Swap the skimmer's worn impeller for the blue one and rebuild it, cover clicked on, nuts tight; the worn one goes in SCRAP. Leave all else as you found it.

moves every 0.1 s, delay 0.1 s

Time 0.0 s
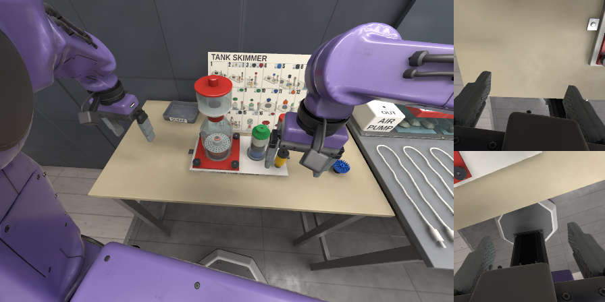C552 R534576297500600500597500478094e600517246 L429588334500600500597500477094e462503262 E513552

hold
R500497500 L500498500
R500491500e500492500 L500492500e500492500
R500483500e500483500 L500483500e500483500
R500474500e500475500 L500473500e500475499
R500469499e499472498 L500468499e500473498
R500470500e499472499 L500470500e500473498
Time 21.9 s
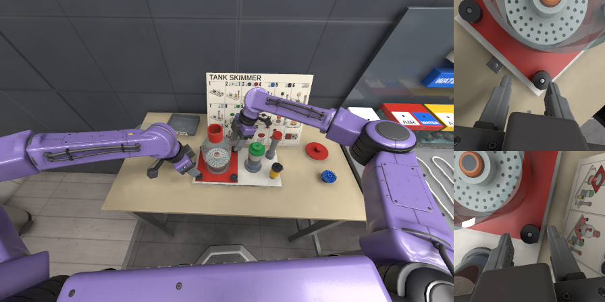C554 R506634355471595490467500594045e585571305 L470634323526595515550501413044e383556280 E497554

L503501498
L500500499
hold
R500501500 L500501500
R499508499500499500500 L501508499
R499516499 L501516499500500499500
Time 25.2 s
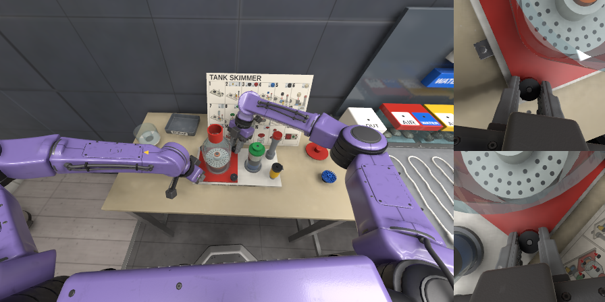C554 R506642354478595478428500570025e577577308 L471642322518595526582500443026e387557284 E497554

hold
R500500500
R496500494500504500500 L502499506500504500500
R490500484500512500500 L507499517500512500500
R485500484500517500500 L513499517500517500500
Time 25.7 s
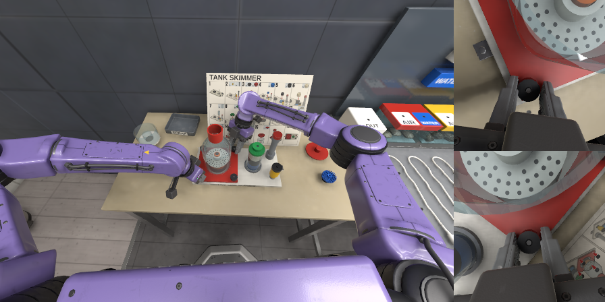C554 R505642353478595479430500572030e578577308 L472642323518595525581500441030e388557285 E497554

R483499497500516500500 L517500505500517500500
R497500513500511500500e494502502 L504500488501513500500
R521499528500506500500e500504500 L482500469
R536500525e511504497 L468500468
R534499516 L472500481
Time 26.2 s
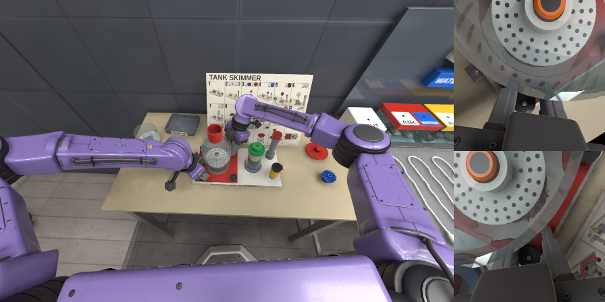C554 R505642355475595482444501583032e580576308 L471642322523595522568501426032e384558281 E497554

R509499494 L493501505
R480500476 L517500529e522498522
R465500476 L532500529e532498532
R466500486 L529499518e528500526
R491500506 L508499494
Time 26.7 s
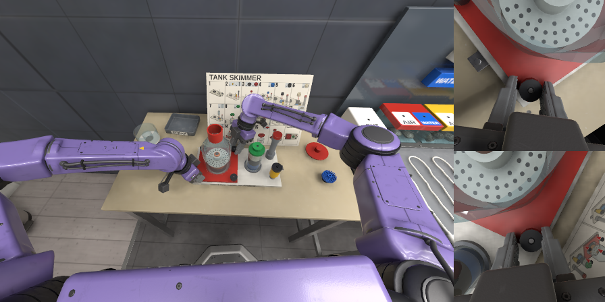C554 R503642352474595484445499584031e579576307 L474642325523595520567499426030e389558286 E497554

R520499524 L483499471
R537499525 L469500468
R535498516e518502494 L472500481
R510499495 L492501505
R480500476 L517501530e520499521
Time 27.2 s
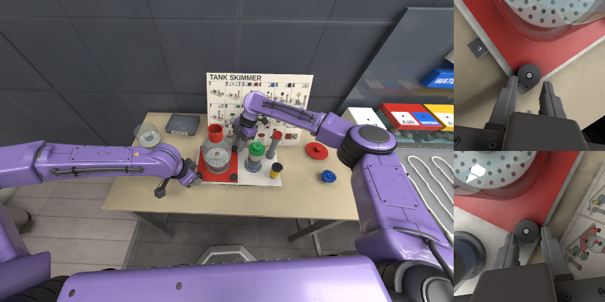C554 R511642357474595483445500583030e583576306 L467642318523595522567500426030e381558279 E497554

R464500475 L532500529e533498532
R466501486 L529499518e527498525
R491501506 L508499493e504499504
R521500525 L483500470e478501480
R537499525 L469499469e467503468
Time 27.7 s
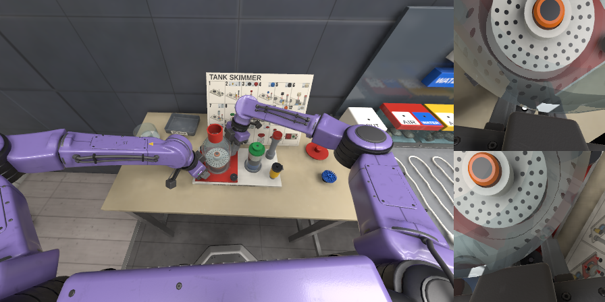C554 R501642352474595482444501583032e578576307 L475641324523595521567501426032e387558284 E497554

R534499515 L472500481
R509499494 L493501505
R480500475 L517500529
R464500476 L532500529
R466500486 L529499518
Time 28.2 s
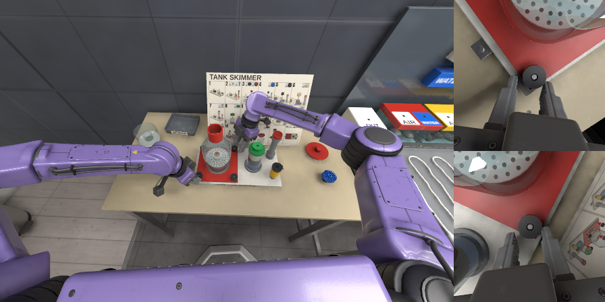C554 R507641354474595484446499584032e581575306 L471641322524595520567499426031e387557284 E497554

R491500506 L508499494e506499505
R521499525 L482499470e479503480
R537499526 L468500469e467505468
R534499515 L472500481e473505472
R509499494 L493501506e496502496
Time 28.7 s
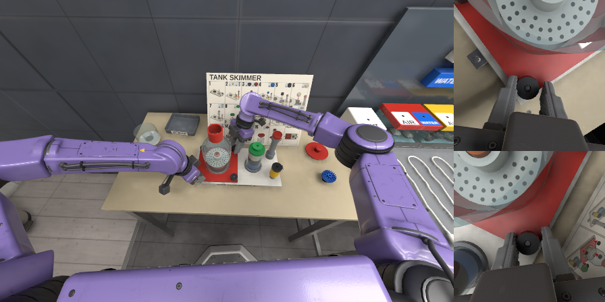C554 R510641358475595483445501583030e581576307 L468641318523595522568500426030e382558279 E497554

R479500475e504500499 L517500529e521498522
R464500476e490501503 L532500529e532496532
R466500486 L529499517e529498526
R491500506 L508499494
R520499525 L482500471
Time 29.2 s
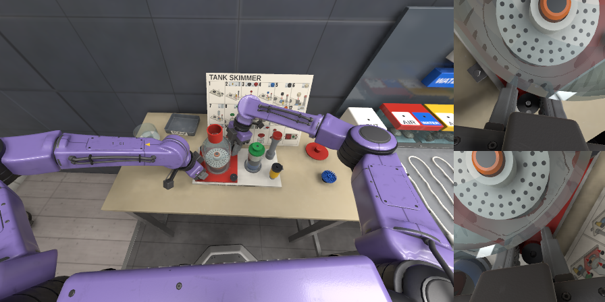C554 R501641352474595483445500583031e578576307 L476641325523595521567500426031e390557286 E497554

R537499525 L469500469
R534499515 L472500481
R509499495 L493501506
R480501475e503501499 L517500529e520499521
R465500476e490502503 L532499529e533497532
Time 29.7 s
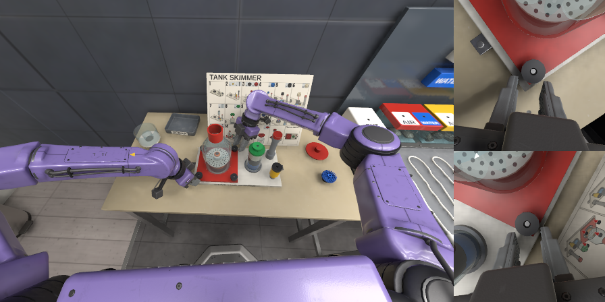C554 R510641356474595484445500584032e583575306 L468641320524595521567499426031e384557281 E497554

R467500487 L529498518e527498525
R491500506 L508498494e505498504
R520499525 L482500470e479501480
R536499526 L468500469e467503468
R533499514 L472501480e474504473
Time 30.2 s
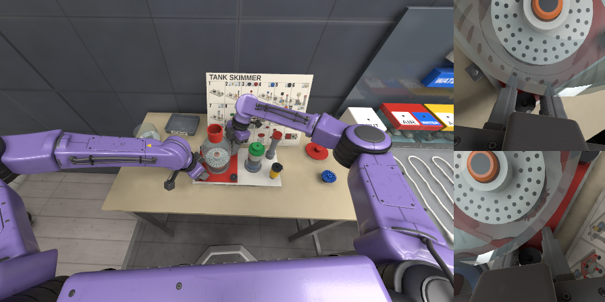C554 R506641355475595482445501583032e580576307 L471641321523595522568501426032e384557281 E497554

R509499494 L493501506e496502496
R480501476 L517500530e522499522
R465501476 L532500530e533496532
R469502488 L529500517e527496525
R492501508 L508500493e507498505
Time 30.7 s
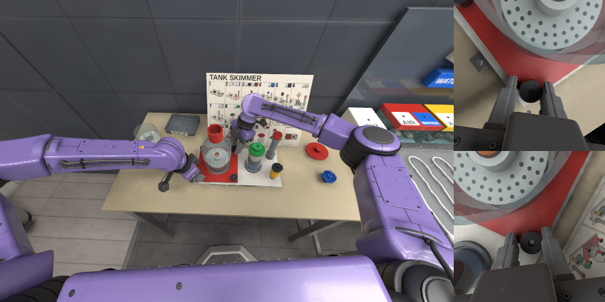C554 R503641351474595484445499583030e580576307 L474641325523595520567499426030e389557286 E497554

R520499526 L482500470e479500480
R536499524500503500500 L468500469500502500500e467504468
R535499513501508500500 L472500483499507499500
R513500497501514501500 L490501502499513500500
R491500490501519500500 L509500513500518500500
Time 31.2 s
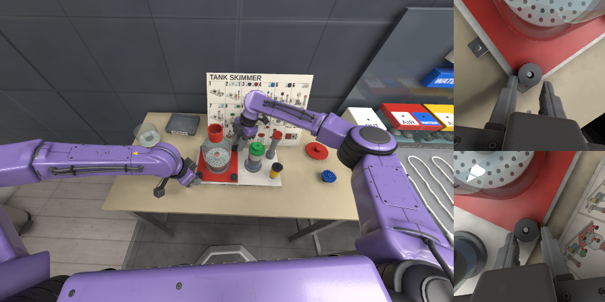C554 R511641357474595484449501586030e584576306 L467641318524595520564500423030e381557278 E497554

R480499492501518500500 L518500510500517500500
R484500495500511500500 L514499506500511500500
L506500502
L501499501500501500500
hold
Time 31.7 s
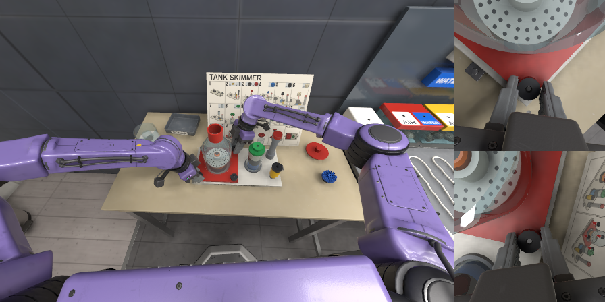C554 R506641354471595490466500594030e585574306 L471641322527595516549500413030e385557282 E497554

hold
L500500500
R499500500500500500470 L500500500500500500470
hold
hold
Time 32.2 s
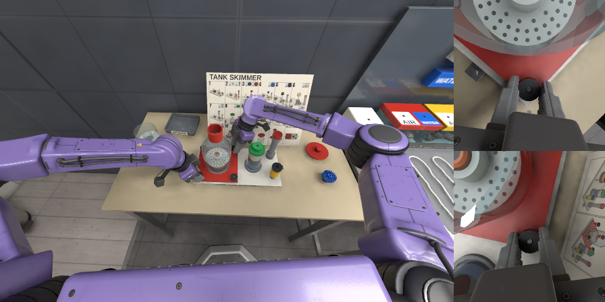C554 R506641354471595490466500594025e584574306 L471640322527595515549500413027e385557282 E497554

hold
R500500500500496500500 L500500499500495500500
R500500500500488500500 L500500499500487500500
R500500500500480500500 L500500500500480500500e504496503
R500499500500476500500e488507503 L500500500499476500500
R500500500500475500500 L500500500499475500500
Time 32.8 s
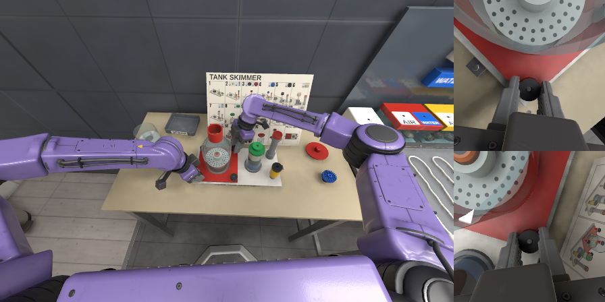C554 R506641354473595485452500588025e581575307 L471641322524595520563500422027e386556283 E497554

R500500500500475500500 L500500499500474500500
R500494500500480500500 L500495499500479500500
R501484501500488500500 L500486499
R507475506500499500500 L493481501500501500500
R517471515500508500500 L481485505500512500500e479503480
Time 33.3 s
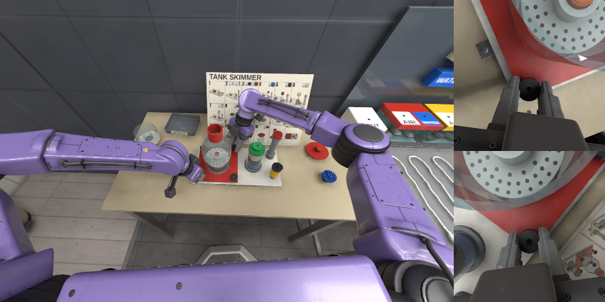C554 R506638354479595477428500569025e577574308 L471638322517595526583500444027e388551283 E497554

R532471524500517500500e518488495 L468495509500522500500e469516472
R545471530500524500500e526489493 L457507513500530500500
R556473530500530500500 L456517513500531500500
R563476524500534500500 L461525511500528500500
R567482513500536500500 L473527506500520500500
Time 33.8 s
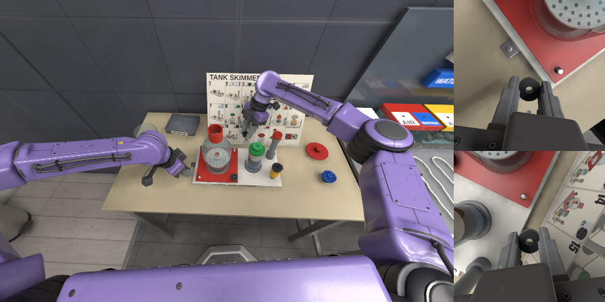C554 R526624366472595487458500591025e589568304 L455640326527595516554499416027e376560271 E497554

R569488501500537500500e555492467 L486525503
R567498487500537500500e559497458 L495518501
R564509475500536500500e559502450 L500510500
R556524467500532500500e551505450 L500503500
R546539465499526500500e541511453
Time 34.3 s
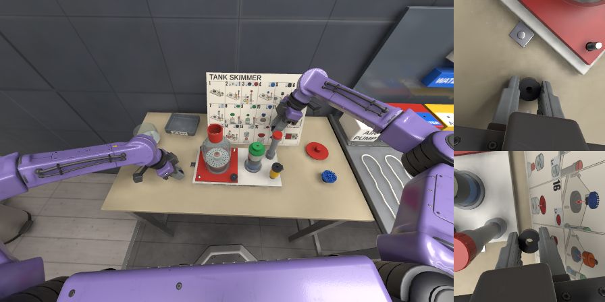C554 R553623362469595503508499600025e614567285 L451647327528595514546499411027e375563271 E497554

R533549471499518500500e528513465
R520551481499511500500e514514479
R510545490499506500500e505512492
R504535496e501510498
R501522498
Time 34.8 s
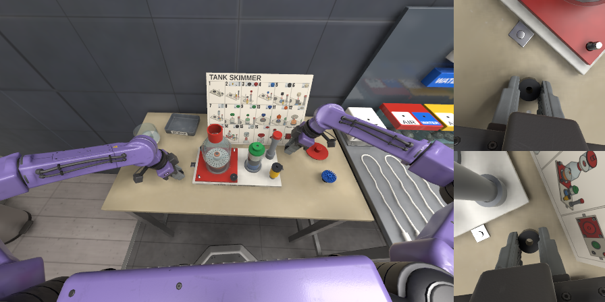C554 R564643352470595509530500595025e621572276 L451647327528595514546499411027e375563271 E497554

R500511499
hold
hold
hold
R500500501500500500517 L500500500500500500516
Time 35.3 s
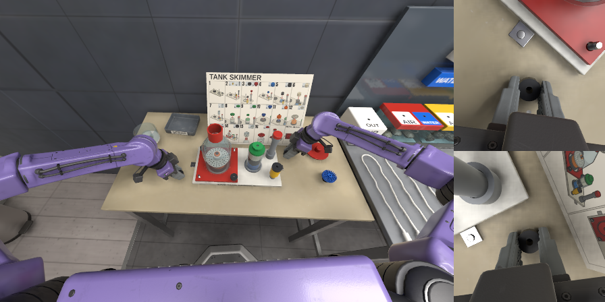C554 R564647352471595509531500595025e620573276 L451647327528595514546500411027e375563271 E497554

hold
hold
hold
R500497500 L500499500
R500485499 L501490501500501500500
R499470499 L502481503500504500500
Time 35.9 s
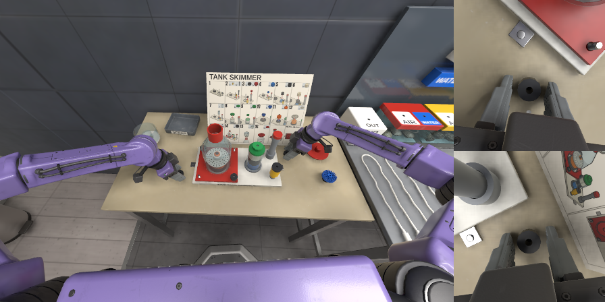C554 R564647352471595509531500595042e621572276 L451647327528595514546499411043e375563270 E497554

R497451496501501500500 L508478510501513500500
R494438493500503500500 L514482517501523500500
R488431486500506500500 L520487524500532500500
R482432480499508500500e505484489 L522489527500536500500e525503533
R473437472499512500500e505486489 L523491528500537500500
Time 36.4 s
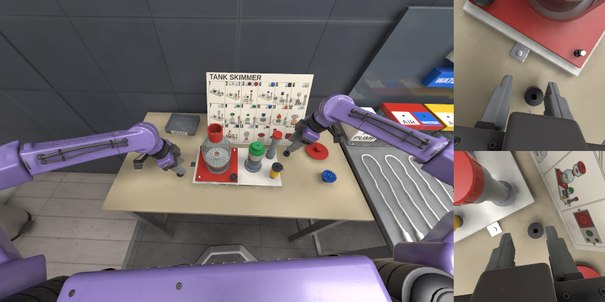C554 R562623349471595511535499594042e623565272 L456639334531595506519500402043e381561279 E497554

R465444466499515500500e502487494 L522492528501538500500
R456455462500519500500 L522492528501538500500
R449467460500522500500 L522492528501538500500
R441481462499524500500 L521493528500537500500
R436494464499525501500 L520494528500537500500
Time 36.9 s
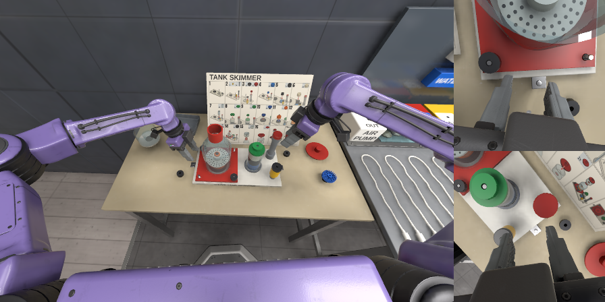C554 R544603334475595519559499581042e622559272 L466636346529595488462500408043e397564293 E497554

R434509470499524501500e469479538 L518495526501534500500
R435522475500523501500 L515496522501528500500
R438535481500521501500 L510497514501518500500
R444546485500519501500e450492545
R454555490500515501500e451506541
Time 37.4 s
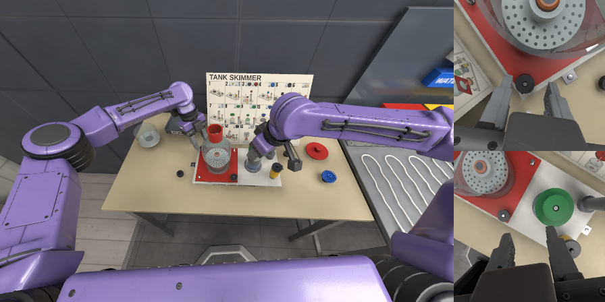C554 R514612322484595526585499553042e604550290 L473634356521595476426500433043e413567301 E497554

R465560493500511501500e458517534
R479555496e472520523
R490544498500503501500e484519514
R496526499
hold
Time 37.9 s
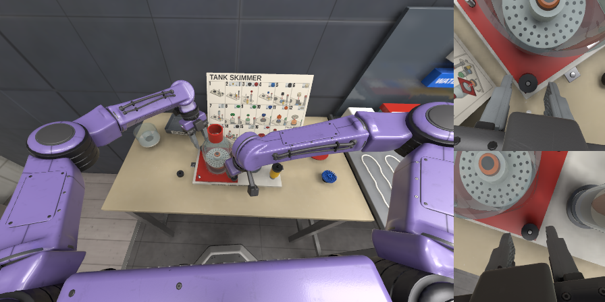C554 R505632321487595528590500544042e593557300 L473634356521595477426500433043e413567301 E497554

R499503500
hold
hold
R501509501 L500509500
R501517501500499500500 L500516500e501511501
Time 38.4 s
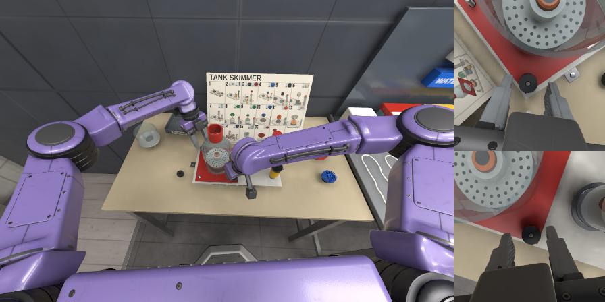C554 R505634321486595528590500544042e592557301 L473634356521595477426500433043e413567301 E497554

R501522500 L499522500e501514501
R500521500 L500520501
R500514500 L500514500
hold
hold
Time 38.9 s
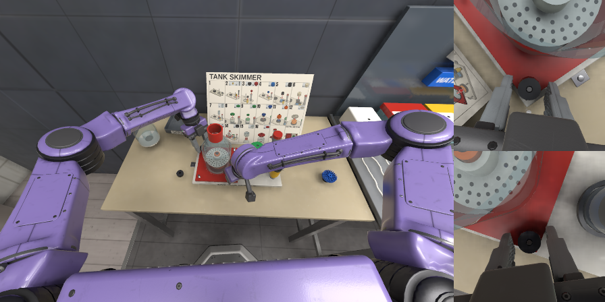C554 R505641321486595528589500545042e592561302 L473641356521595477426500433043e414571301 E497554

hold
hold
R500500500499500500460 L500500500500500500460
R500500500500500500460 L500500500500500500460
R500500500500500500463 L499500500500500500473
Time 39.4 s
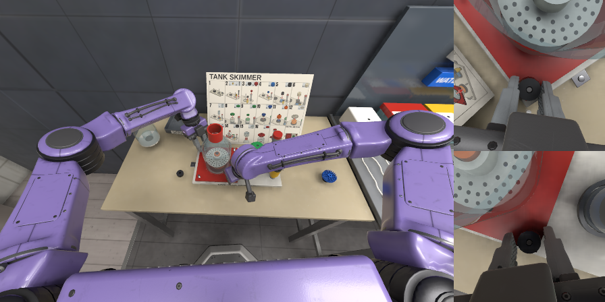C554 R505641321486595527589500545026e592561302 L473641356521595477426500433027e414571301 E497554

hold
R500500500500499500500 L499500500500499500500
R500500500500494500500 L500500500500493500500
R500500500500487500500 L500500500500487500500
R500500500500482500500 L500500500500483500500
R501500500500481500500e510507495 L500500500500481500500
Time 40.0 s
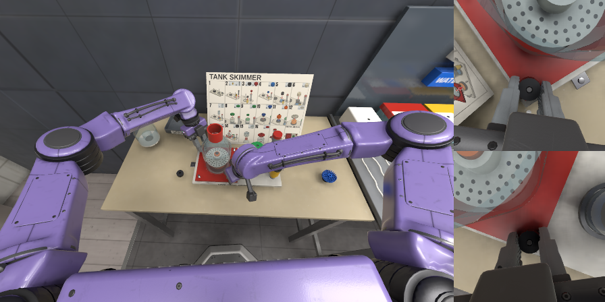C554 R505641321483595526585500552026e593562301 L473641356523595479432500426027e412570301 E497554

R501500500500481500500 L500500500500481500500
R501500500500481500500 L500500500500481500500e488496495
R501500500500481500500 L500500500500482500500
R501500500500483500500 L500499500500483500500
R501500501500488500500 L500499500500488500500
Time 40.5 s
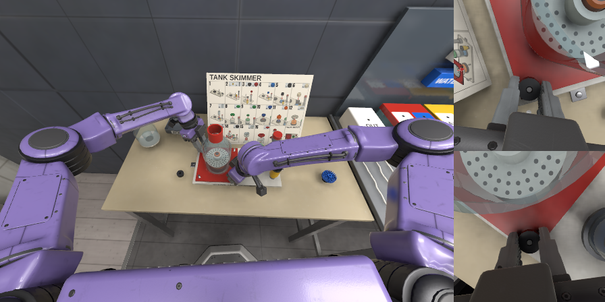C554 R505642321476595520565501576026e597564299 L473642356528595487458500409027e407568299 E497554

hold
hold
hold
hold
hold
R501500501
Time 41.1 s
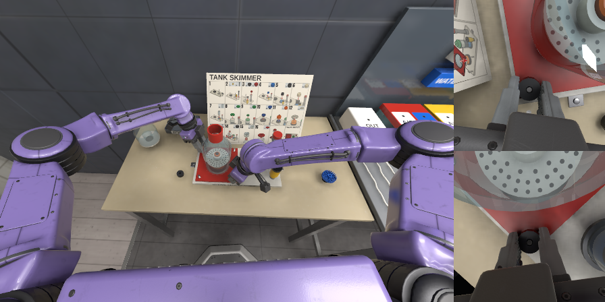C554 R505642321475595518560501580026e598565299 L473642356529595489463500407027e407568298 E497554

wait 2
R501500501501500499510 L500499500500500500510
R501500501501500499505 L500499500500500500503
L500499500
hold
R494499503500505500500e494503504 L506500499500504500500
R483499508500513500500 L516500498500512500500
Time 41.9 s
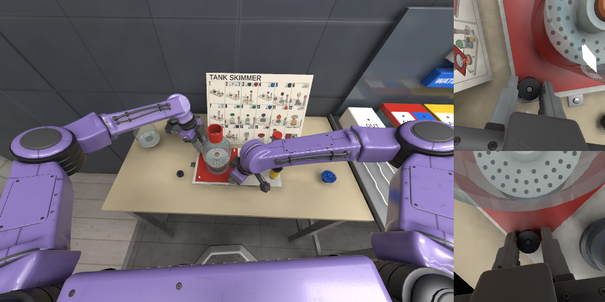C554 R505642321475595519560500580031e597565299 L473642356529595489463500407030e407568298 E497554

R482500513500516500500 L518500492500519500500
R494500516500513500500 L509500485500523500500e505506502
R513500504 L491499491500520499500
R532499483500503501500 L470500510
R531499468500501500500 L465499524500505500500
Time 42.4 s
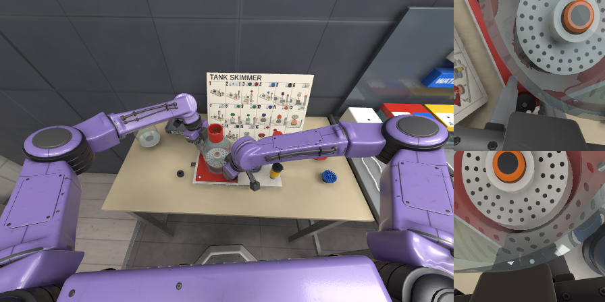C554 R503642324478595522573501568033e595564300 L476641352525595481439500420031e410570299 E497554

R519499471e518499489 L476500526
R495500492e492499505 L504500510
R472501517e469502518 L531500489500500501500
R470500532e469502518 L533501474
R483500529 L524500472
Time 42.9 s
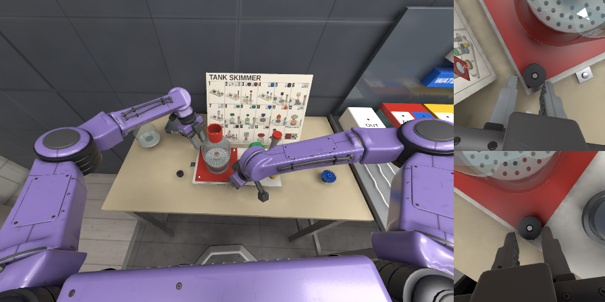C554 R504642321480595524574499567032e593564302 L473641357523595480437499422031e412570301 E497554

R507500508 L497500490
R530499483 L470500512
R530499468 L464499526
R519499472e517499489 L476499526
R495500492e494502504 L503500510e513505505
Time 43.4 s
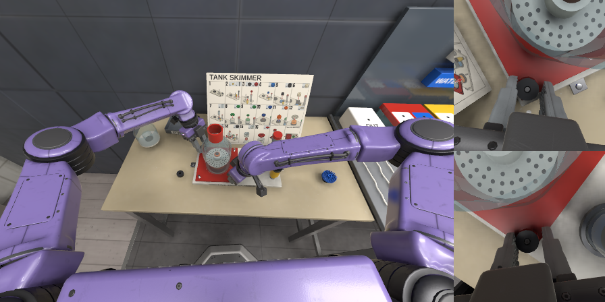C554 R508642318478595522573501568031e600563297 L469641358525595481438501422030e411570300 E497554

R472500517 L531500489e510501504
R470500532 L533501474
R482500528 L523500473
R507500508 L496500490
R530499483 L470500512
